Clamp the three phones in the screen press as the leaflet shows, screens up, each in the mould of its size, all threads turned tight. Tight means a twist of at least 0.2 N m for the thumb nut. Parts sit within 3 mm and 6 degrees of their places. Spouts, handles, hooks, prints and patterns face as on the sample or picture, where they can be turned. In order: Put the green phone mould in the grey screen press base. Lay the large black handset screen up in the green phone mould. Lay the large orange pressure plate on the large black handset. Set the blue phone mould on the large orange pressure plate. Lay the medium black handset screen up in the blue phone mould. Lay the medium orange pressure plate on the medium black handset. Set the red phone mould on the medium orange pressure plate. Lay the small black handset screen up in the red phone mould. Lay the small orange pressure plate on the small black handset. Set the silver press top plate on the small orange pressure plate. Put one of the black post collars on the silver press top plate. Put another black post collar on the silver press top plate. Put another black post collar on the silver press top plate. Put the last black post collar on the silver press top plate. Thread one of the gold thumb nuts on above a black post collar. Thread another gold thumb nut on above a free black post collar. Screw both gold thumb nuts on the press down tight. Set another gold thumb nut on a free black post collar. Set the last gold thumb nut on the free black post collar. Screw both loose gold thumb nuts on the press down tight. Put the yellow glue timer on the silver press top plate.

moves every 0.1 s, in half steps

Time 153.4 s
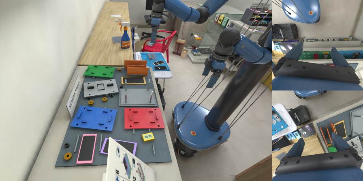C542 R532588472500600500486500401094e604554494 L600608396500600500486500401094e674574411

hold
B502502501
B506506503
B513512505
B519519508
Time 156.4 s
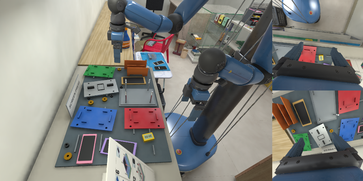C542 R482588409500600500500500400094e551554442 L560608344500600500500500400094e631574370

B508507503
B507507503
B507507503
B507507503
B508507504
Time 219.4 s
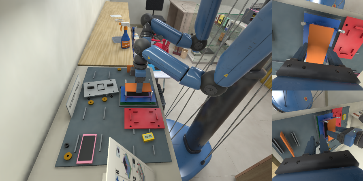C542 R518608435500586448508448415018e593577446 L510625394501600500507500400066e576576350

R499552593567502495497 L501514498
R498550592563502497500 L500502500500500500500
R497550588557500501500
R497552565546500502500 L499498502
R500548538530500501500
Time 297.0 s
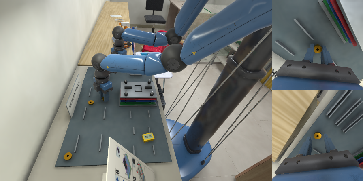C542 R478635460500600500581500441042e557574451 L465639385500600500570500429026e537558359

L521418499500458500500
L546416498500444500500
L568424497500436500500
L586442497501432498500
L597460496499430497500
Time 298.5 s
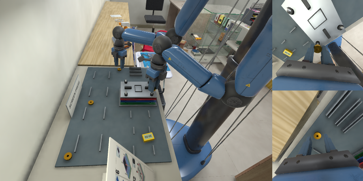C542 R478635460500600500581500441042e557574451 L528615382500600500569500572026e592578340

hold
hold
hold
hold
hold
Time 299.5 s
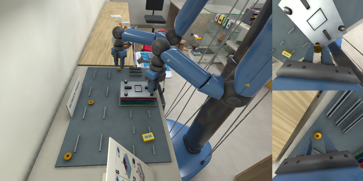C542 R478635460500600500581500441042e557574451 L528618383500600500570500572026e592578340

L501508498
L500506500
hold
hold
R500512500
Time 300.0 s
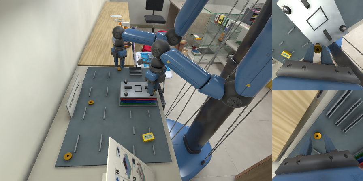C542 R478635460500600500581500441042e557574451 L528619382500600500570500572026e593578340

R501526498
R501524498
R500518500
R500516500
R502514501
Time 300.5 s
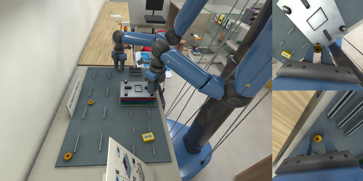C542 R478641460500600500581500441042e557573451 L528619382500600500570500572026e593578340

hold
R500502500
R500500500500502500476
hold
R500498500500500500500
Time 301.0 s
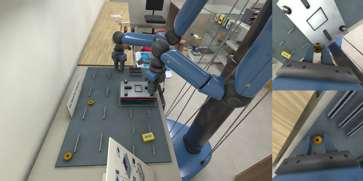C542 R478642460500600500580500440042e557573451 L528619382500600500570500572026e593578340

hold
hold
hold
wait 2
R501484498500500500490
R502468496500494500500
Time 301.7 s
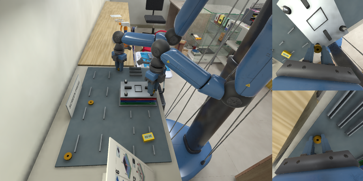C542 R478641460500600500580500441026e557573451 L528619382500600500570500572026e593578340

R507456477500468500500
R513450455500436500500
R518454435500412500500
R521462424500400500500
R521468419500396500500
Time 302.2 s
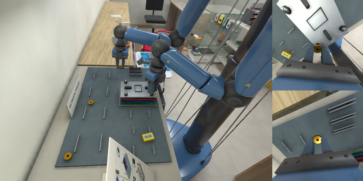C542 R482629446499600500600501500026e562575448 L528619382500600500570500572026e593578340

R521470419501394498500
R521470419499394497500
R521472419498396499500
R521472419498394499500
R521472419500394500500
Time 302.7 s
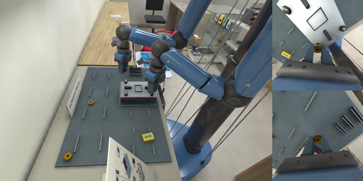C542 R488621424500600500552500586026e564575443 L528619382500600500570500572026e592578340

R521472419500396500500
R521474424498404499500
R515484441498428499500
R510494461498456499500
R506500483500480500500
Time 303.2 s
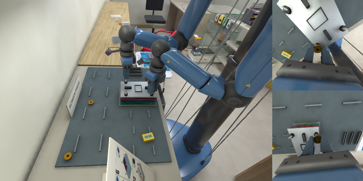C542 R493616406500600500478500598026e563575438 L528619382500600500570500572026e593578340

R502502496500494500500
hold
hold
hold
hold
hold
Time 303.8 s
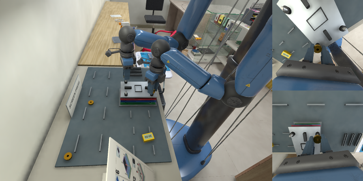C542 R493616405500600500475500597026e564575438 L528619382500600500570500572026e593578340

R498504499
R494508499
R496510500
R498510499
R500510500
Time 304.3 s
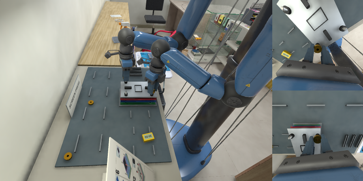C542 R492618405500600500475500597026e563575438 L528619382500600500570500572026e593578340

R500510500
hold
hold
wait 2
R500508500
R501506498
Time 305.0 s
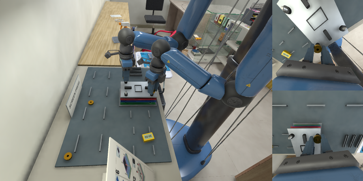C542 R492618405500600500475500597026e563575438 L528619382500600500570500572026e593578340

R500506500
R499506502
R500506504
hold
R503504504
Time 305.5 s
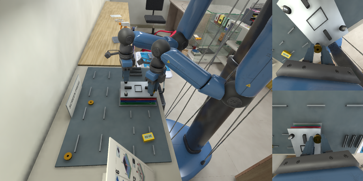C542 R492618405500600500475500597026e563575438 L528619382500600500570500572026e593578340

R505506503
R504506500
hold
R504506497
R503506495
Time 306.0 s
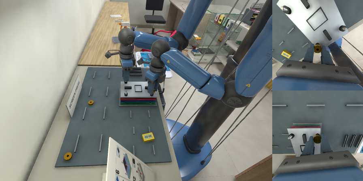C542 R492618405499600500475500597026e563575438 L528619382500600500570500572026e593578340

R499506497
hold
R497506501
R494506504
R496506505
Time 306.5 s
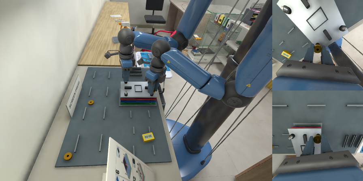C542 R491618405500600500475500597026e563574438 L528619382500600500570500572026e593578340

R499506506
hold
R502504505
R504506506
R505506504
